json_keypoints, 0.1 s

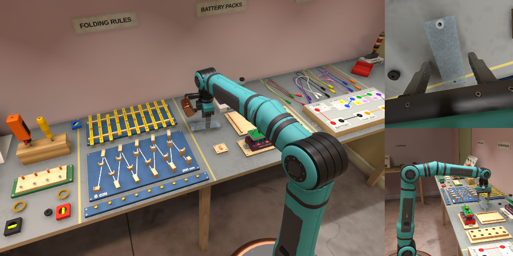R 670 -199 54, 0 0 -100, -84 54 0, 68. Camera 63 454 809, 54 -51 -67, -69 -72 -2
{"arm": {"points": [669.5, -198.8, 173.5, 706.7, -222.9, 53.7, 632.8, -175.3, 53.4]}}

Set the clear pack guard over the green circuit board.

{"arm": {"points": [670.0, -198.8, 169.6, 707.1, -222.8, 49.7, 633.2, -175.2, 49.5]}}
